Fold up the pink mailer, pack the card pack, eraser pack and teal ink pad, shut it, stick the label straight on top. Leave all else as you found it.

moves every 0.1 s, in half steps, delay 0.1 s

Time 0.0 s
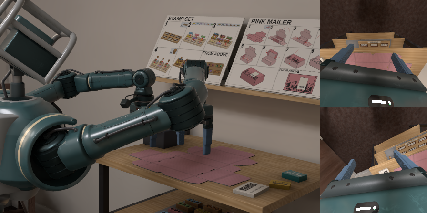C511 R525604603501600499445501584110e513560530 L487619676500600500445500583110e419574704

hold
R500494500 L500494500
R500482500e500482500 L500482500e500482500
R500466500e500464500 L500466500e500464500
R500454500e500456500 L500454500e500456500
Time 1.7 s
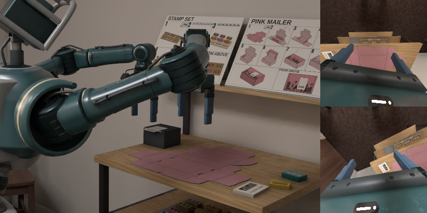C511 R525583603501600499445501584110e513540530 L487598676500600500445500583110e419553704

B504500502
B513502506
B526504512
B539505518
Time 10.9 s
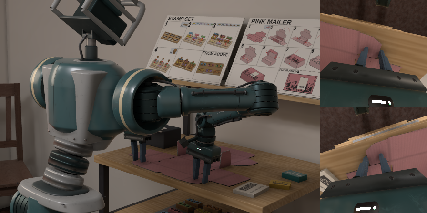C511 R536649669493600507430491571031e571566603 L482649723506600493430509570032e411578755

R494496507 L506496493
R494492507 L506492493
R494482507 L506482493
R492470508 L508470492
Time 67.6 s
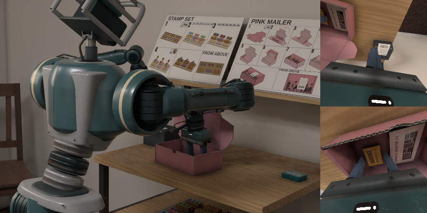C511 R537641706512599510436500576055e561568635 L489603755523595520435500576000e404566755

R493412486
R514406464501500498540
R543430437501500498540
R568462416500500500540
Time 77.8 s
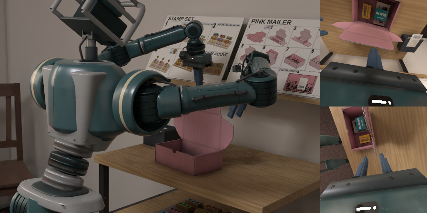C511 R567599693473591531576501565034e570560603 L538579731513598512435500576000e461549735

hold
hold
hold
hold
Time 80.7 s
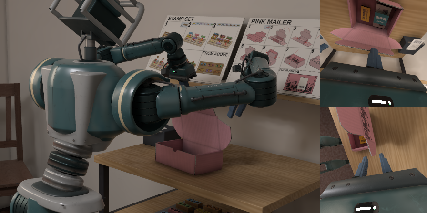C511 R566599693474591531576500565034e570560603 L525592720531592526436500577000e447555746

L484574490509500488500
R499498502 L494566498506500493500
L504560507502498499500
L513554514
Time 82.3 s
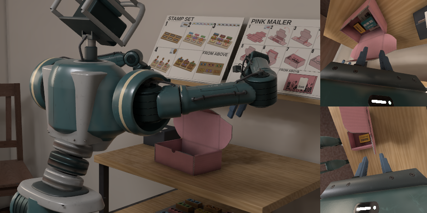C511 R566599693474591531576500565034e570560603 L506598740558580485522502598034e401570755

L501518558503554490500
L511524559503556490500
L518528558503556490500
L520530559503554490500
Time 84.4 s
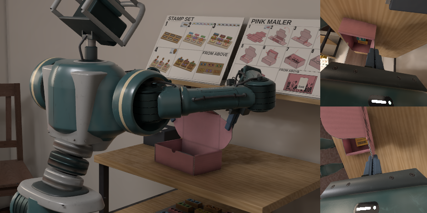C511 R563611699475592532577498564002e570564607 L516617756544574449576499564002e423581754

R493500496502520501500 L495500495501480498500
R487500493499538502500 L488502489501462498500
R484500492499554502500 L486502484500448500500e420492504
R479500492499562502500 L485502479500438500500e423484500
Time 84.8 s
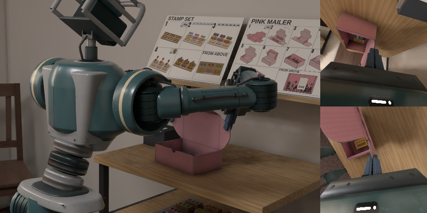C511 R560611698485591538591498541002e571563602 L514617753556574463557498582002e411581755

R477500494499566502500 L488502476499434502500e436482498
R476500496499566504500 L490502475499434502500e457480497
R478502498499564504500 L493504473499438502500e478486498
R479502503499564502500 L496504474499440502500e496508499
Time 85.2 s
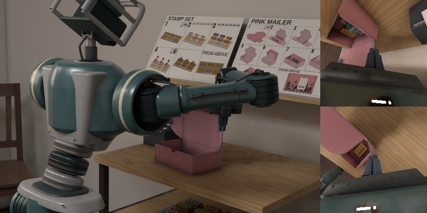C511 R555611697504591542600498495002e570558601 L512617748568573493512498599002e400578754

R478502507499566502500 L500504475499436502500e521532499
R477502508499566504500 L505504474498434501500e548534500
R477502510499568504500 L509504475498434501500
R479502511499566504500 L512504478498434501500
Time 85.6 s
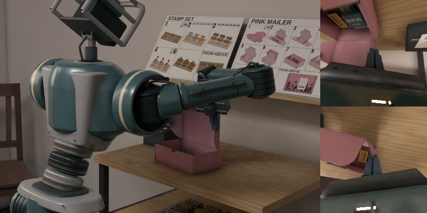C511 R550611698524590536585499447002e568554611 L512617741564573525464499593002e408584754

R482502512499558504500e483482558 L513504483498440501500
R489502512499546504500 L512504487498454501500
R492502508499530504500 L508504494498468499500
R495502505501516502500 L504504499498482499500
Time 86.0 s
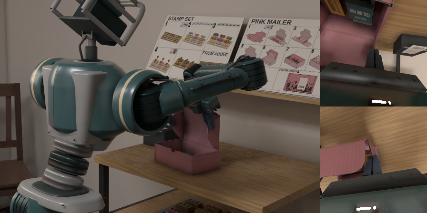C511 R548611701534590527563499422002e565551621 L515616738552573545435500576002e423587753

hold
R493510494508502492500 L496512501506496491500
R482522483522502473500 L487524494524496473500
R474532474533500461500 L478534488533498461500
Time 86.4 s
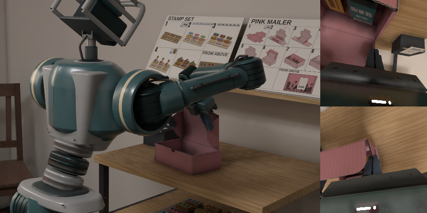C511 R545613699544583533560500420002e564551622 L514618737558562552432501574002e422591752

R474538473536498458500 L478538490536500458500
R480532480529498468512 L483530493529500468500e470542488
R490518489514500487500 L492516500514498485500
R497506497
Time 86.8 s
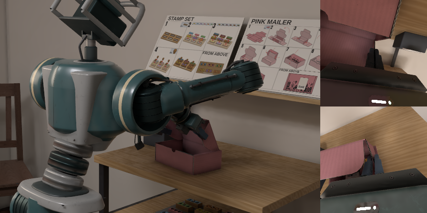C511 R541618695560563549562501422014e563555627 L510624734570535562434502575002e415599750

hold
R490500491494500509500
R474496474482500522500e505482481
R467494462473500532500e505478472
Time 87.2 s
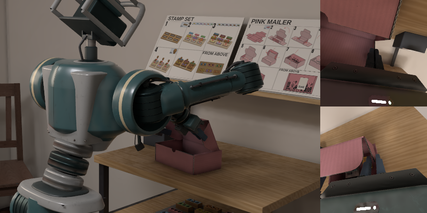C511 R539618693555570545562501421014e564554625 L510624734570535562434502575002e415599750

R467494462470500536503e508484469
R491494456473500532504e516492448
R529492444479500525500e522498415
R550482453483488516500e518496408 L500502500
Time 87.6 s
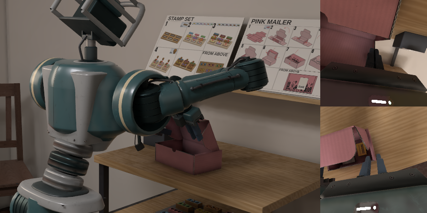C511 R537617683537588529561500421018e567552613 L510624734570535562434502575002e416599750

R543464485483466508500
R533452509484452504500
R527448515483448502500
R523450516484448500538
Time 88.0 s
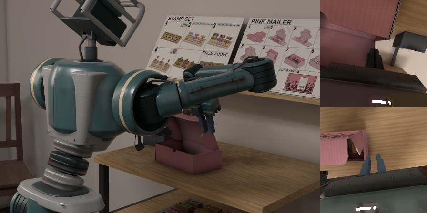C511 R545607682524593527582495444018e568549602 L510624734570535562433502575002e416599750

R515454521484448500500
R508460523483446502500
R502464525483446502500
R495470528485446500500
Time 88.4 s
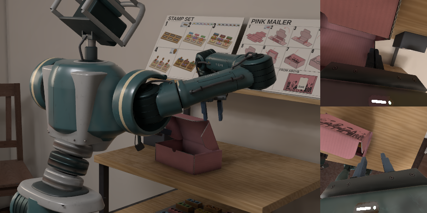C511 R548598687513597522598491481050e567547605 L510624734570535562433502575002e416599750

R488476528485448500500e490486539
R480484536483448502500
R468490550483448502500
R460500558485448502500
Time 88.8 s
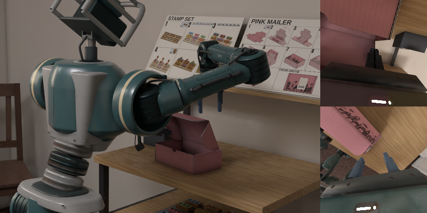C511 R543594695505599514598493521056e564545617 L510624734570535562433502575002e416600750

R455506561485448502500
R453510562485448502500
R451510561485448500500
R463508546487458501500
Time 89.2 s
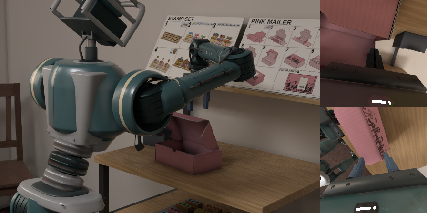C511 R533595708500600502582499557056e556547636 L510624734570535562433502575002e416599750

R484504521
R497502503500496500500
R500500500
hold
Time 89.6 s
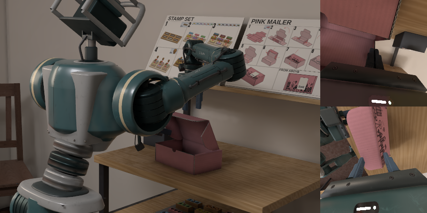C511 R531596711500600500577500564056e554547640 L510624734570535562433502575002e416599750

hold
R502500501
R504500501
hold
R502500501
hold
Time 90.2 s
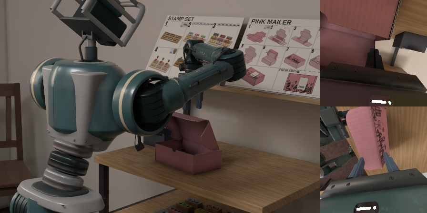C511 R531596711500600500577500564056e554547640 L510624734570535562433502575002e416599750

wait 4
R500522506
R503544511500502500500
R504548509
R503542505497500503500
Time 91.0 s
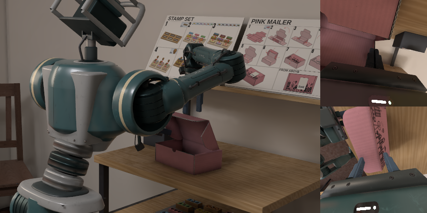C511 R532602712500600500577500563056e554551641 L510624734570535562433502575002e416599750

R503538503488500515500
R505536503481500524496
R505526505494500507500
R505516505513500483489
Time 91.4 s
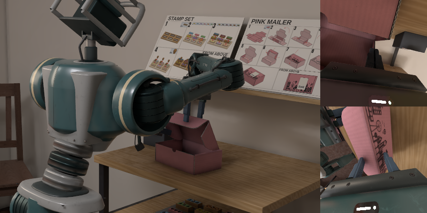C511 R532609713489599491576514563052e553556645 L510624735570535562433501575002e416600750

R503510503522500473500
R505506503521500476490 L502502501498502501512
R505504503512500485494e506486485 L503502505
R499504502505500495500 L502498507497502503511
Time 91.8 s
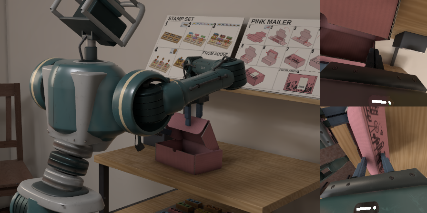C511 R533611714506600505577493564036e555553641 L510624735570536561434501575010e415599750

R500504500502500499500 L485496494488500515500
R500504500503500497497 L462496478476500529500
L455496474472500536500e499466512
R498506499501500498490 L455494484472500534500e493460513
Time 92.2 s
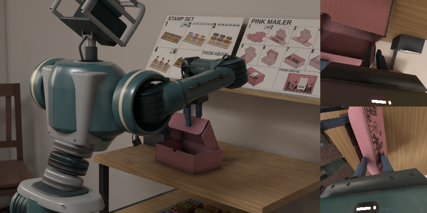C511 R533611714508599507577489563037e555553640 L505623732564553556434501575016e414594752

R497508497503500495500 L454492519476500529500
R491510494506500491508 L451492553486502521516
R487518488513500483500 L463490563512512518500
R483526485521502475500 L479488555535522515500
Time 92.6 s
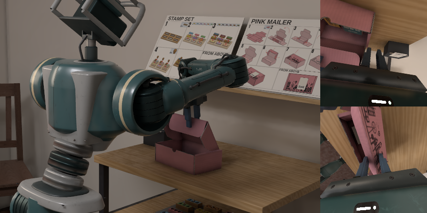C511 R532612713514598512576482563038e556551639 L495621738553570548435498576022e403586753

R482532483525502467497 L489486549546526514500
R482536483526502465500 L488490546548526515500
R483538485526500465500 L485494542548526515500
R487538488525500467500 L482500537548526513500
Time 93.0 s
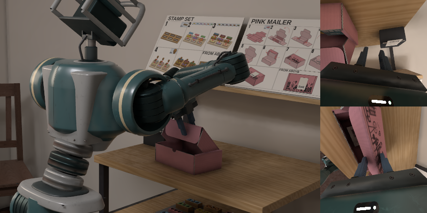C511 R528618710537588530568453556037e554549640 L492619749556559559453464581032e395583752

R488538489524500471503 L477508531548526513500
R490536491521500476500 L474512526548526515500
R495524495 L473514524548526515500
R501508498503502497497 L474516522546526512500
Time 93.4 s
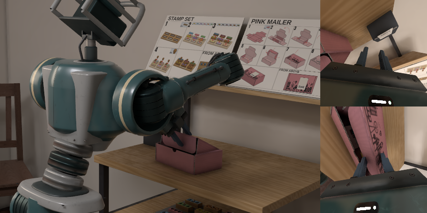C511 R525626708552573544556432547040e551552645 L487621755563542565474433569032e384583749

L474516522546526512500
L475514522548526513500
R500502500 L479514524548526513500
L486516529548526515500
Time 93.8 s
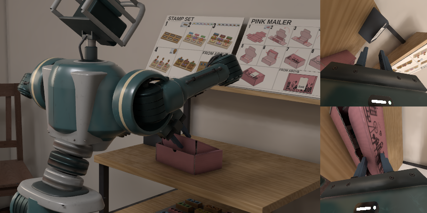C511 R526626708553573544556431546038e551552645 L481624760573526563494410544032e374581744

L498518545548526515500
L509518554544524512500e503496503
L509512537527516507500
L505502512510506503500
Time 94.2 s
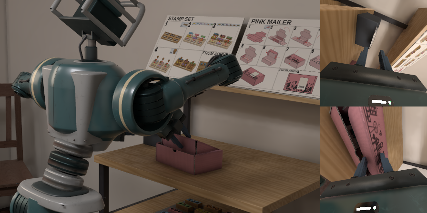C511 R526626708553573544556431546038e551552645 L481628769582514556509401512032e373581744

hold
hold
hold
hold
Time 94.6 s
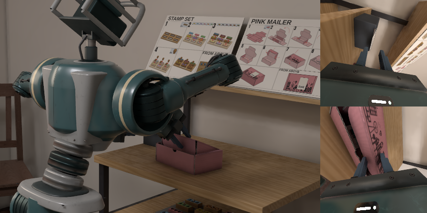C511 R526626708553573544556431546038e551552645 L481628770583513555509401510032e373581744

hold
R498502499488500513500
R496504499478500527500e513496481
R496504499475500531500
R497504497475500531508
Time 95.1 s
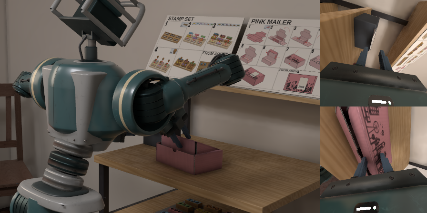C511 R525626707541585533566447554038e553551642 L481628770583513555509401510032e373581744

R493506496475498531500
R491508494475498531517 L505502503500500500497
R488512491475500533500 L524510519501500498500
R487516488475500533519 L545518533503500497494
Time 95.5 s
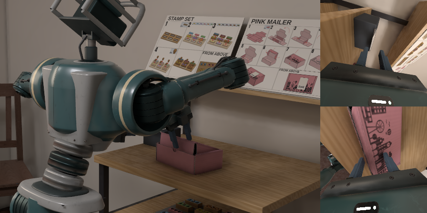C511 R523627706521596517575473561058e556555640 L483629771583513555509401510029e375582745

R483522487475500533500 L548518531
R485524488476500529500 L538510522502500499492
R490526491485500519500 L521504514502500499500
R495524495492500508500 L508502508501500498482
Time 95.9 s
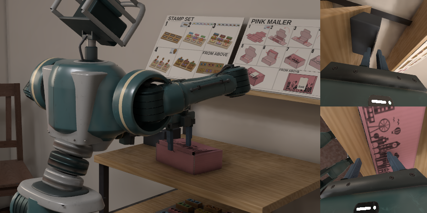C511 R520632704501600501577498563075e557561640 L492632776583510555507401508018e383586748

R499516498 L501500502
R499508498498500501500 L502500501
hold
R502500499499500502460 L500502500
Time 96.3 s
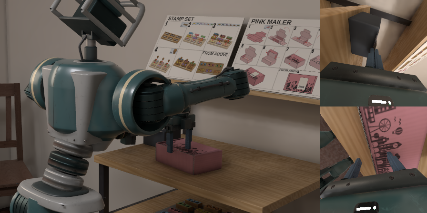C511 R520633703501600500577499563075e557562641 L492631777583509555506400508000e383586748

R518468503499500502460 L499496498
R539436508498500501460 L497488497499500502500
R567432513500500500460 L490468491497500505500
R588446519500500500460 L482452489494500507500
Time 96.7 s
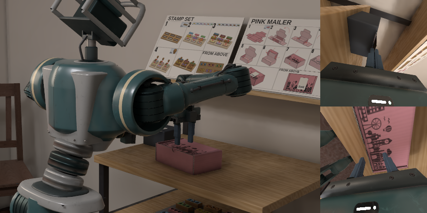C511 R528623705500600500578500563043e559558637 L491628776583512555508401509000e381584747

R600456522500500500460 L479448484494500507500
R594460521500500500466 L475450483495500505500
R557476511 L474450483497500505500
R517492505 L475454483497500503500
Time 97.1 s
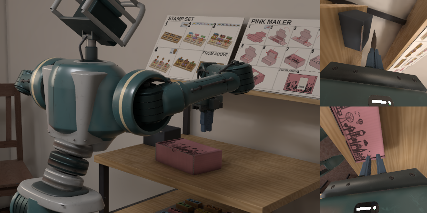C511 R547615709500600500578501563007e559556635 L486617773582518555512402513000e372577743

L484472490
hold
L500500500
hold
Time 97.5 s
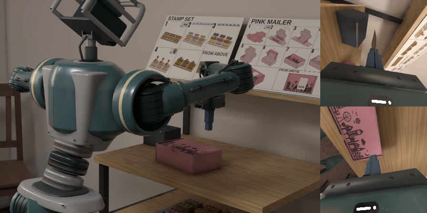C511 R547615709500600500578500563000e559556636 L484613771582518555512402514000e369576742

hold
L500500500
hold
hold
R498500499
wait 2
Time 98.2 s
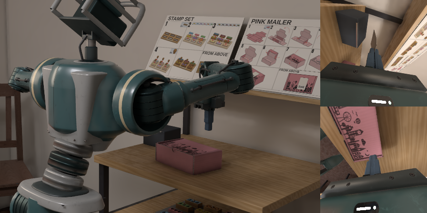C511 R546615709500600500578500563000e559556636 L484613771582518555512402514000e369576742

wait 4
L522502462500506500500
L545506423499510502500
L554508407499510502500e554516531
L554508407498510501500e564518531
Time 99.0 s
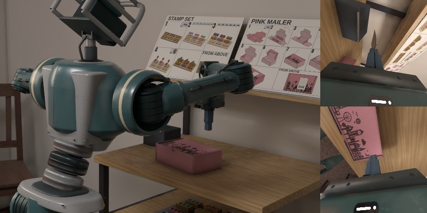C511 R546615709500600500578500563000e559556636 L490614761584519551514402514000e376578746

L553506408498512499500e569522529
Re498492499 L553508408500512500500
L553506410500510500500
L553510410499510502500
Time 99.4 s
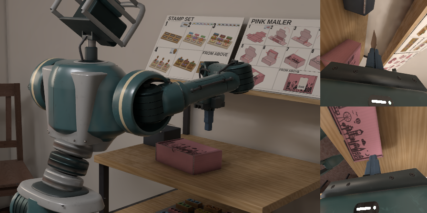C511 R546615709500600500578500563000e559555636 L502615741588519543515402513000e393584752

L553512417499508502500
L552512427500506500500
L551514433e597534494
L552518435
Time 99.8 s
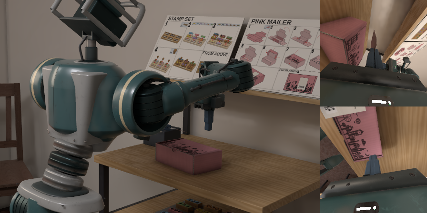C511 R546615709500600500578500563000e559555636 L513618723590520539516402512000e413593752

L552518437
R497506503 L548520442
R480526522 L533528461
R465550540 L514534485498500499500e522516487
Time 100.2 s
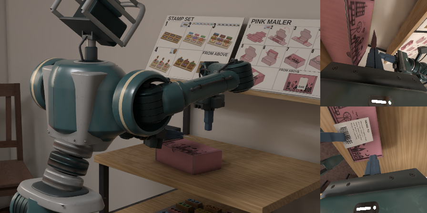C511 R546616710500600500578500563000e558556638 L524622710590519539516402512000e430601747

R462568544500502500500 L502534499
R470574536 L500526500
R485562519 L501516498
R494542507
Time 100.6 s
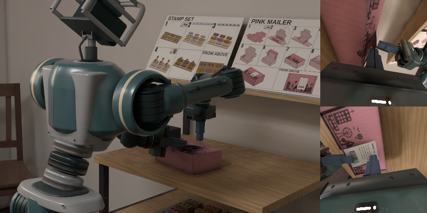C511 R538630718500600499578500563000e553564646 L525629710590520539516402513000e430603746

R500520500
R500514500
hold
hold
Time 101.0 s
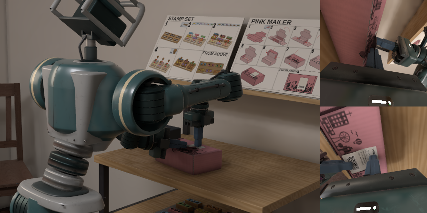C511 R538632718501600500578500562000e553565646 L525629710590520539516402512000e430603746

L498498499500500500510
R500514500499500502500 L498498499500500500509
hold
L500500500498500499500
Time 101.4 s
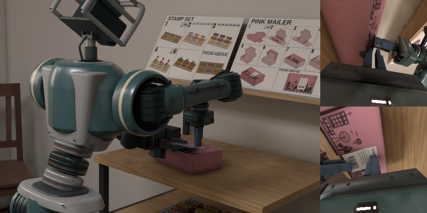C511 R538632718500600500578500562000e553565646 L525629710590520539516402512008e430603746

L491498496
L477494492
R499506498 L464492488
R495490495 L457488484
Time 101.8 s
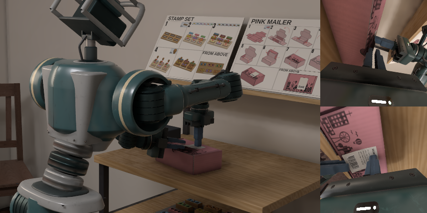C511 R538632718500600500578500562000e553565646 L521628708590520539516402513008e428603746

R483484485 L457486491500512500512
R468486473 L460488510502534501500e410440536
R466504472 L461488529502546499500e376414538
R483522487 L460488541501550498500
